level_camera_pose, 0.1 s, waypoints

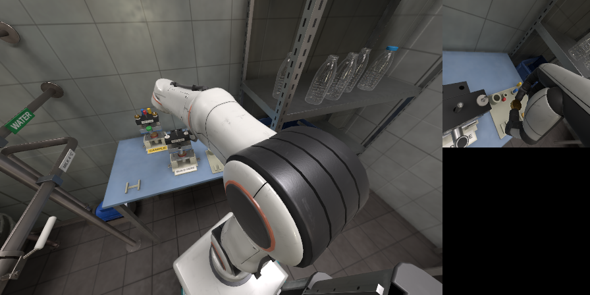R -90 456 540, 2 100 0, 58 -1 81, 11, tips 25 43 154, 25 87 156, 9 64 89, -14 61 80, -31 59 72. Base. Camera 1461, 0 70 71, 100 0 0
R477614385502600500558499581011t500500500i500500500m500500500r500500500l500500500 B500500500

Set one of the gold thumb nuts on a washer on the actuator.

R461605384500600500523500597000t501506498i501494497l501500501
